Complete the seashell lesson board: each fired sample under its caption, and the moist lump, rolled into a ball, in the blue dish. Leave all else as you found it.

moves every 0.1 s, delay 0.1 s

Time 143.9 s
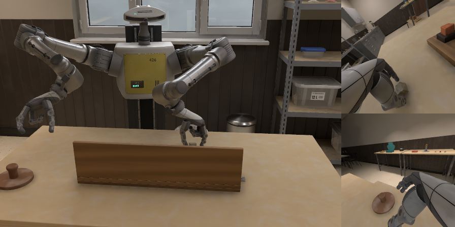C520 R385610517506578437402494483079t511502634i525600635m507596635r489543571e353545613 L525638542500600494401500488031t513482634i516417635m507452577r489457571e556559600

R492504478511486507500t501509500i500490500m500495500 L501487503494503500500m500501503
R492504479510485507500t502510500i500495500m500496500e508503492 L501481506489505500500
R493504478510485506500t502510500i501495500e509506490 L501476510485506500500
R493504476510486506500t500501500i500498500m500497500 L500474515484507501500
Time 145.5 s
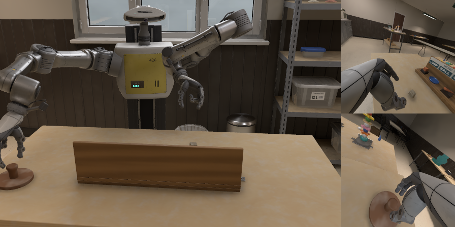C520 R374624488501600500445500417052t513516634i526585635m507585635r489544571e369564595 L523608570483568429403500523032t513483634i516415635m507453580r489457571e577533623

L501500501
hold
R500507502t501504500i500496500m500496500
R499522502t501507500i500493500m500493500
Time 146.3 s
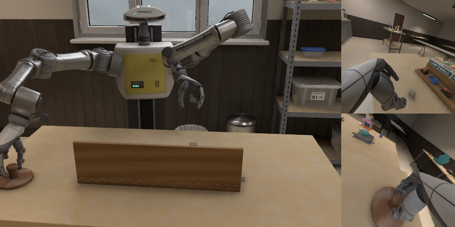C520 R373635488500600500445500416032t515526634i526574635m507574635r489544571e369569594 L523608570483568429403500523032t513483634i516415635m507453580r489457571e577533623

Rt500500499i500500499m500500499
Rt501512496i499495497m500497497r500500498
Rt502524491i498489496m499491495r500500497
R500499501t503531488i497485495m499487494r500500497
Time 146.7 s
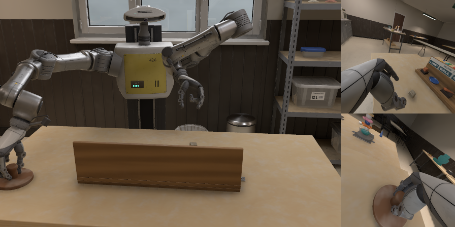C520 R373637488499600500445499416022t515531634i526570635m507569635r489544571e369570594 L523608570483568429403500523032t513483634i516415635m507453580r489457571e577533623

Rt503528489i497484495r500500497
Rt503530489i497482495m500487495r500500497
Rt503529489i498482494r500500497
Rt503530488r500501497
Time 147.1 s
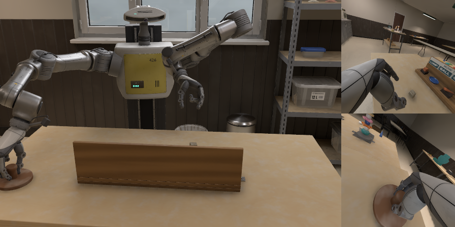C520 R373637488499600499445499416019t516533633i525569635m506567634r489544567e369570594 L523608570483568429403500523032t513483634i516415635m507453580r489457571e577533623

Rt503530488r500501497
Rt503530488r500501497
R501499502t503530488r500501497
Rt503530488
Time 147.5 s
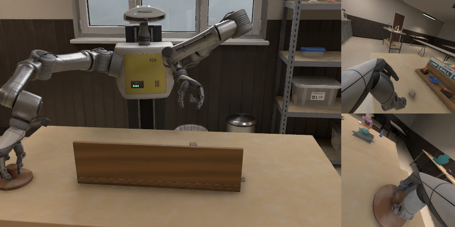C520 R373637488499600499445499416019t516533633i527569635m507567634r489545563e369570594 L523608570483568429403500523032t513483634i516415635m507453580r489457571e577533623

Rt502530488r500501498
Rt502530488
Rt502530488
R501499502t502530488
Rt502530488
Rt502530488
Rt502530488
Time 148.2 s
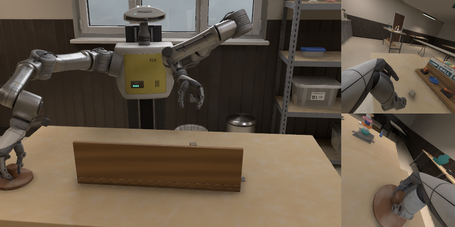C520 R373637488499600499445499416019t516533633i527569635m507567634r489546560e368569594 L523608570483568429403500523032t513483634i516415635m507453580r489457571e577533623

Rt502530488
Rt501522493i497488496m499491497
R501500502501500499500t500506498i499496499m500497499
Rt500499500i500501500m500501500
hold
R501500501i500501500m500501500
R502500500t500499500i500501500m500501500
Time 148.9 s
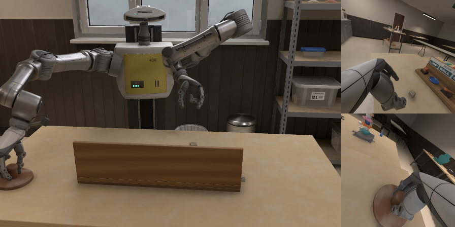C520 R373637488500600500445500416022t515531634i527570635m507569635r489546560e369570594 L523608570483568429403500523032t513483634i516415635m507453580r489457571e577533623

R503500500t500497500i500504500m500503500
hold
Ri501504500m500503499
Rt500498500i501504501m500501500
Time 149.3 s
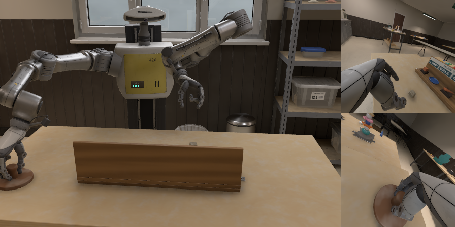C520 R373637488500600500445500416026t515529634i526572635m507571635r489546560e369570594 L523608570483568429403500523032t513483634i516415635m507453580r489457571e577533623

hold
Rt500500501i499501501m500500501r500497511
Rt501505501i499496501m500496501
R500500500t501508500i499493500m500493500
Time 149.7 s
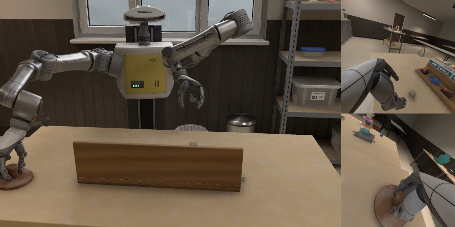C520 R374637487500600500445500416029t515528634i526573635m507573635r489544565e369570594 L523608570483568429403500523032t513483634i516415635m507453580r489457571e577533623

Rt502511500i500492500m500490500r500500503
Rt500500499i500493500m500501500
Rt500503499i500499499m500498499
Rt502517495i498493497m499492496r500500498
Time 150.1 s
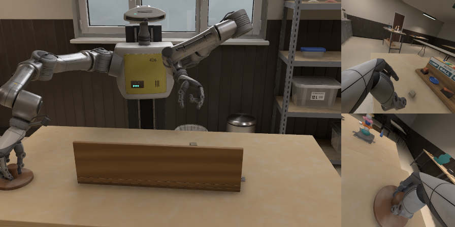C520 R374636487500600500445500416022t515530635i526567636m507570636r489543571e370570593 L523608570483568429403500523032t513483634i516415635m507453580r489457571e577533623

Rt503529490i497488495m499485494r500500497
Rt504536485i497484494m499483492r500500497
Rt504534486r500500497
Rt504534486r500500497
R501497502499499501500t504533486r500500497 L503499502
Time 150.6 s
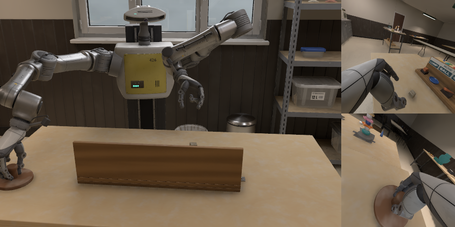C520 R374637487500600500445500416019t516532634i526567635m507568635r489543568e370570593 L523608570483568429403500523032t513483634i516415635m507453580r489457571e577533623

R503487504499497501500t504533486r500501497 L513499504
R509476509500494500500t503533486m499483492r500501497 L524499508
R523473519500491500500t503533487r500501497 L537499512e532502529
R536477529500490500500t503533487r500501497 L546499514500500500500e540504539
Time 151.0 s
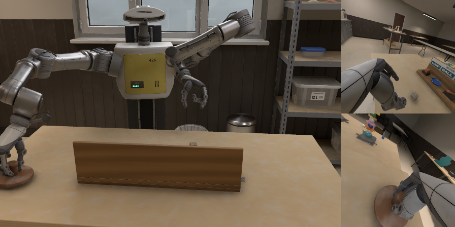C520 R374634488500600500448500415019t516533634i526567635m507569635r489544564e367567595 L526608570483568429403500523032t513483634i516415635m507453580r489457571e582534627

R542486534500490500500t503533486 L550499515e543508547
R544494534500491499500t503533486r500501499 L550500515e541512552
R544498534500491499500t503533486r500502499 L550500514e538515556
R544498534501491500500t503533486 L550499514
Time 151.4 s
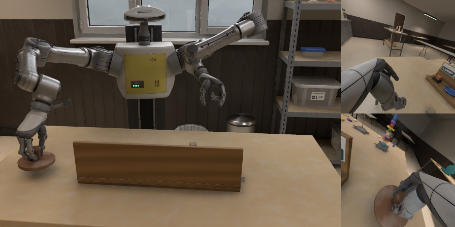C520 R390627499499600499461499408019t516532634i526567635m507569635r489545561e361557601 L546608576483568429403500523032t513483634i516415635m507453580r489457571e601536647

R544498535501491500500t503533486 L549499515
R544498535501491499500t503533486 L549499515
R544498534500491499500t503533486e507489500 L549499515
R544499534500491499500t503533486 L549499514
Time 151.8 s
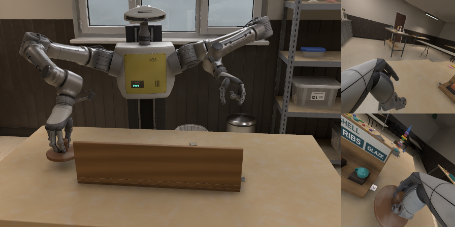C520 R411626515500600499475499403019t516533634i526567635m507569635r489547560e360552604 L570608581483569429403500523032t513483634i516415635m507453580r489457571e615546674

R544499534501491500500t503533487 L547499513
R543499534501491500500t503533487 L543499513
R544498533501490499500t503533486 L533499510
R545498530500490499500t503533486 L522498507
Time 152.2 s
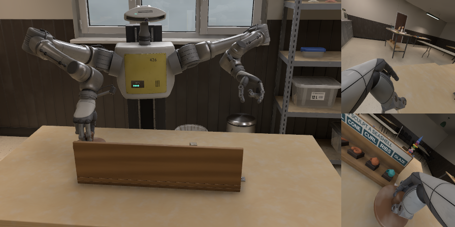C520 R431626529500600498488498401019t516533634i526567635m507569635r489547560e365548603 L591608586483569429403500523032t513483634i516415635m507453580r489457571e620557699

R548499523500490500500t503533486 L510498504
R551499515500490500500t503533486e533496486
R552498505500490499500t503533487
R552498497500490499500t503533487
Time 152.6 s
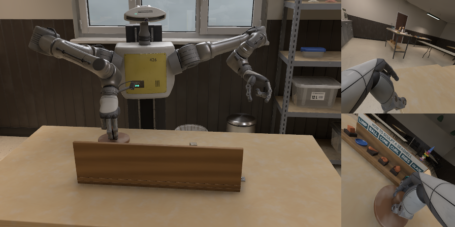C520 R449626538500600498502498400019t516533634i526567635m507569635r489547560e375546598 L597608588483568429403500523032t513483634i516415635m507453580r489457571e619559705

R552498492500491500500t503533486
R552498488500491499500t503533486
R552498487500491499500t503533486
R551497486499491499500t503533487
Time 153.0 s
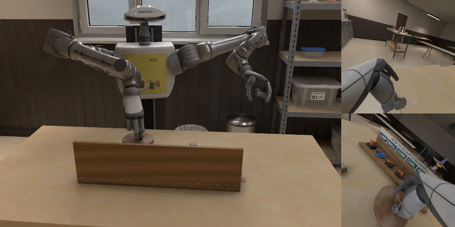C520 R475625535501600499517499402019t516533634i526567635m507569635r489547560e392549591 L597608588483568429403500523032t513483634i516415635m507453580r489457571e619559705

R551497486499491499500t502533487
R551497486499491499500t502533487
R549498486499491499500t502533486
R545498488499492499500t502533486
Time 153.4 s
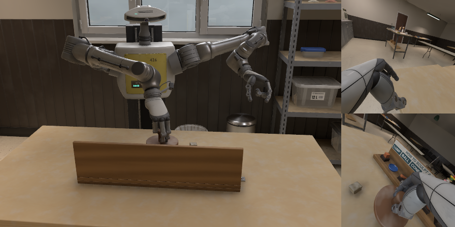C520 R495625529501600499529499404019t516533634i526567635m507569635r489547560e411555587 L597608588483568429403500523032t513483634i516415635m507453580r489457571e619559705

R535498491499493499500t502533486
R524498493499495499500t502533486
R511498496t502533487
Rt502533487
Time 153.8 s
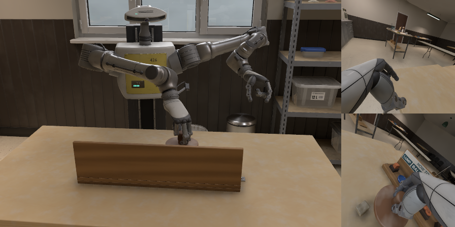C520 R514624524501600500540499409019t516533634i526567635m507569635r489547560e425562586 L597608588483568429403500523032t513483634i516415635m507453580r489457571e619559705

R498498501499500499500t502533487
R498499501499500499500t502533486
Rt502533486
Rt502533486
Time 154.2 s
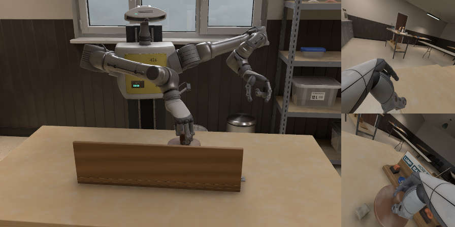C520 R515624523502600499541498409019t516532634i526567635m507569635r489547560e426562586 L597608588483568429403500523032t513483634i516415635m507453580r489457571e619559705

Rt502533487 L499499501
R497498500t502533487 L498499501
R496498500t502533486 L497498501
R497498500t502533486
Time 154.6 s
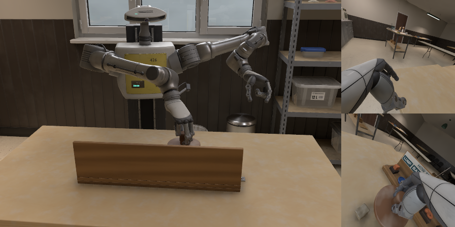C520 R515624523502600498541498409019t516532634i526567635m507569635r489547560e426562586 L597608588483568429403500523032t513483634i516415635m507453580r489457571e619559705

Rt502533486
Rt502533487
Rt502533487
R496498502500502500500t502533487 L495500499t499503500i500497500
R487496504500506500500t502533486 L485503496500498500500t499504500i500496500
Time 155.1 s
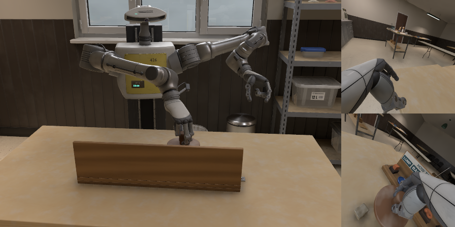C520 R515624523502600499541498409019t516532634i526567635m507569635r489547560e425562586 L597608588483568429403500523032t513483634i516415635m507453580r489457571e619559705

R476494506500510500500t502533486 L474506491500497500500
R467492509500513500500t502533486 L463509487499495499500
R461490510500516500500t502533487e479476505 L457511484499494499500e491469424
R459490511501518500500t502533487 L454512483500494500500
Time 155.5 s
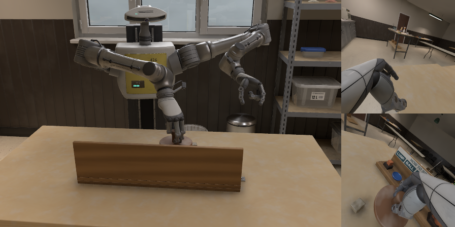C520 R506623525502600498528498404019t516532634i526567635m507569635r489547560e419556586 L587611584487568428402500518038t513486634i516412635m507453580r489457571e619553690

R459489511501518501500t502533487 L453511483500494500500
R459489511501518501500t502533486 L453513483500494500500
R459490511501518501500t502533486 L453513483500494500500
R459490512501518501500t501533487 L452512483500495500500e456497425
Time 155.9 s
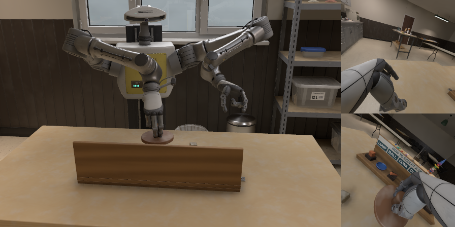C520 R489619530502600498502498400019t516532634i526567635m507569635r489547560e409546590 L568617577493567426400500509038t513487634i516412635m507453580r489457571e608543654

R458490512501518501500t501532487 L452512482499495500500e452502431
R458489511501518501500t501533487 L453512483499494500500
R459490511501518501500t501533486 L454513483500494500500
R459490511501519501500t501533486 L454513482500495500500
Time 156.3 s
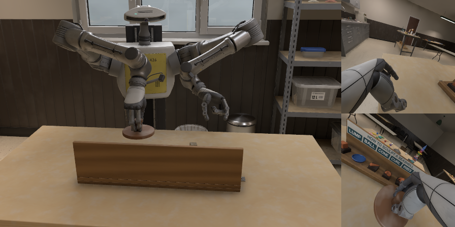C520 R471615534501600498475499403019t516532634i526567635m507569635r489547560e399540593 L548622570500567425400500500038t512487634i516412635m507453580r489457571e588544625

R459490511501519501500t501533487 L455513482499496500500e446506460
R459490511501518501500t501532487 L458513481499496500500e442499467
R459489511501518501500t501532487 L466511481500495500500e448498476
R461490511501517501500t501533486 L479510482500495500500e466505484
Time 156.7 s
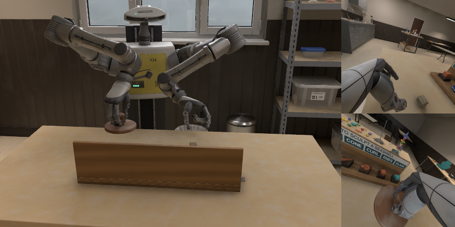C520 R454612539501600499450499413019t516532634i526567635m507569635r489547560e390535598 L529629561506566425400501493038t512487634i516412635m507453580r489457571e564547607

R467491510501515501500t501533486 L490507486e484508491
R475493508501512501500t501532487 L498503494500499501500
R484495506501508501500t501532487
R493497503t501532487
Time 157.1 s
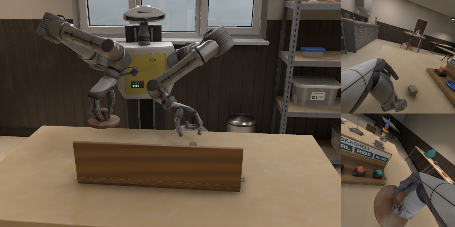C520 R439608543500600499432500427019t516532634i526567635m507569635r489547560e383533602 L522632555510566426401501488038t512487634i516412635m507453580r489457571e554548603

R498498501t501533487
R500499501500501500500t501533487
Rt501532487
Rt501532487
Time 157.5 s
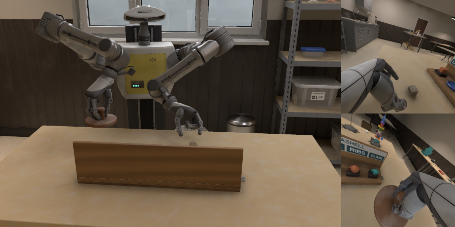C520 R437608544500600500429500429019t516532634i526567635m507569635r489547560e382533602 L523632556509566426401500488038t512487634i516412635m507453580r489457571e555548603

R500498501t501532487 L500499501
Rt501532487
R501498501t501532487 L501499501
Rt501532487
Rt501532487
Rt501532487
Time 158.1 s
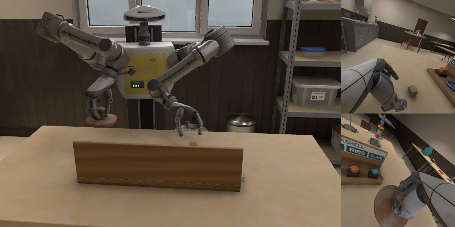C520 R437608544500600500429500429019t516532634i526567635m507569635r489547560e382533602 L523632555509566426401500488038t512487634i516412635m507453580r489457571e555548603

Rt501532487
Rt501532487 L501500500t500499500i500501500
Rt501532487 L503505488t501495500i501505500
Rt501532487 L507512474t501492500i500508500
R501499501t500532487 L508514471499500499500t501490500i500510500
Rt500532487 L506511475t501492500i500511500
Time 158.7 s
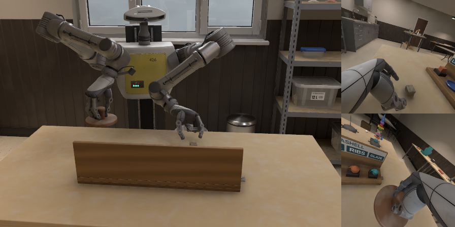C520 R437608544500600500429500429019t516532634i526567635m507569635r489547560e382533602 L524635550509566426401500487032t513483634i516416635m507453580r489457571e555551602

Rt500532487 L503506484t501493500i500511500
Rt500532487 L501502493t501493500i500511500
Rt500532487 L500500498t501492500i500504500
Rt500532487 L500500500t501492500i500505500
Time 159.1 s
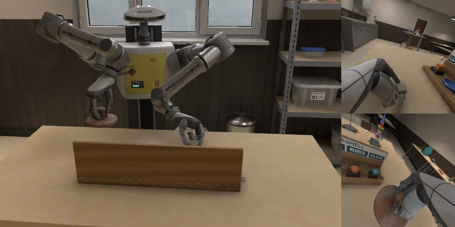C520 R438608544500600500429500429019t516532634i526567635m507569635r489547560e382533602 L526638542510566425401501487018t515474634i516428635m507453580r489457571e554554601

Rt500532487 Lt500498499i501504499m500500499
Rt500532487 Lt500495499i501509498m500500497r500500497
Rt500532487 Li501510498m500500496
Rt500532487 Lt500494499r500500497
Rt500532487 Lm500500497r500500497
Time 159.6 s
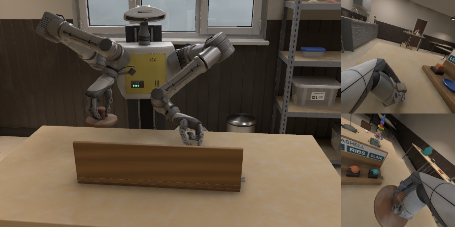C520 R438608544500600500429500429019t516532634i526567635m507569635r489547560e382533602 L525638542510566425401501488012t515471634i517432635m507453578r489457570e554554601

Rt500532487 Lt500493498i501508498m500500497r500500497
Rt500532487 L500499501501500501500m500500497r500500497
Rt500532487 L500498499506500502500m500500497r500499497
Rt500532487 L500495497513500503500m500500497
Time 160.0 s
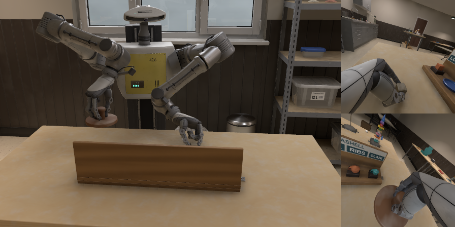C520 R438608544500600500429500429019t516532634i526567635m507569635r489547560e382533602 L526638542510566426401500488012t515471634i517433636m507453574r489457565e554554601

Rt500532487 L501494495517500503500m500499497
Rt500532487 L501494495518500503500r500499499
Rt500532487 L501495495518501503500t501492499
Rt500532487 L501496495518501503500t501492499
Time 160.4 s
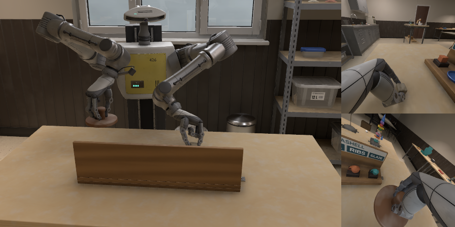C520 R438608544500600500429500429019t516532634i526567635m507569635r489547560e382533602 L526637540507584445401500487012t515471634i517434636m507452570r489455563e557553602

Rt500532487 L501496495518500503500t501492499
Rt500532487 L501496495517500503500t501492498
Rt500532487 L501497494517500503500t501492498
Rt500532487 L501498494517501503500t501492498
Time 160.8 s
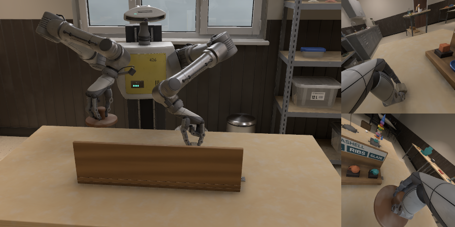C520 R438608544500600500429500429019t516532634i526567635m507569635r489547560e382533602 L526637538503595470401499487012t515471634i517434636m507452570r489455563e557554602

Rt500532487 L501501495516501502500t501492499
Rt500532487 L501505496514500502500
Rt500532487 L501508497509500501500t501492499
Rt500532487 L501511499t501492498
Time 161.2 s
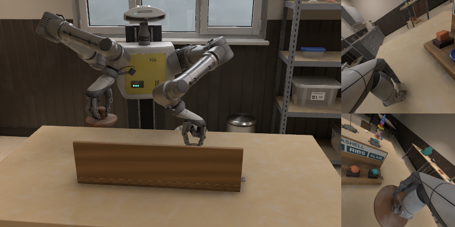C520 R437608544500600500429500429019t516532634i526567635m507569635r489547560e382533602 L526637537500600493401499487011t515471634i517435635m507452570r489455563e553558599

Rt499532487 L501513501t501493498
Rt499532487 L501513501
Rt499532487 L502512501500500500500
Rt499532487
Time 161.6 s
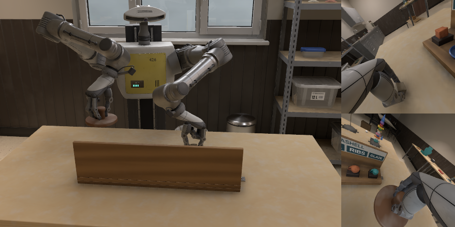C520 R437608544500600500429500429019t516532634i526567635m507569635r489547560e382533602 L526639537500600494401500488011t515470634i517435635m507452570r489455563e552560598

Rt499532487
Rt499532487
Rt499532487
Rt499532487i498485495 L501508501
Rt499532487 L501504501
Rt499532487 L501500501
